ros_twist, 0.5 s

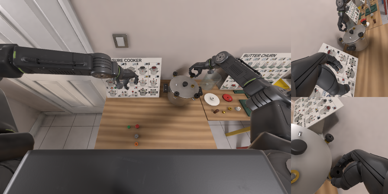R 630 -346 168, 0 1 -100, 75 67 1, 26, tips 13 20 104, 20 59 106, 6 59 105, -9 36 47, -18 35 43. L 449 74 273, 0 0 -100, -71 71 0, 42, tips 13 -12 104, 20 -67 105, 5 -67 105, -8 -34 55, -18 -33 50. Base. Head 0 58. Camera 124 -1 678, 53 0 -85, 0 -100 0

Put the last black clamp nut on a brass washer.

right_twist: {linear: {x: -0.001, y: 0.001, z: -0.001}, angular: {x: 0.00, y: 0.03, z: -1.54}}
right_gripper: {position: 0.011}
right_thumb: {thumb_x: 0.000, thumb_y: 0.005, thumb_z: -0.003}
right_index: {index_x: 0.001, index_y: -0.002, index_z: -0.001}
right_middle: {middle_x: -0.002, middle_y: -0.005, middle_z: -0.002}
right_ring: {ring_x: 0.000, ring_y: 0.000, ring_z: 0.000}
right_little: {little_x: 0.000, little_y: 0.000, little_z: 0.000}
left_twist: {linear: {x: 0.000, y: 0.001, z: 0.000}, angular: {x: 0.00, y: 0.00, z: 0.00}}
left_gripper: {position: 0.043}
left_thumb: {thumb_x: 0.000, thumb_y: 0.000, thumb_z: 0.000}
left_index: {index_x: 0.000, index_y: 0.000, index_z: 0.000}
left_middle: {middle_x: 0.000, middle_y: 0.000, middle_z: 0.000}
left_ring: {ring_x: 0.000, ring_y: 0.000, ring_z: 0.000}
left_little: {little_x: 0.000, little_y: 0.000, little_z: 0.000}
cmd_vel: {linear: {x: 0.000, y: 0.000}, angular: {z: 0.000}}
head: {pan: 0.00, tilt: 0.00}
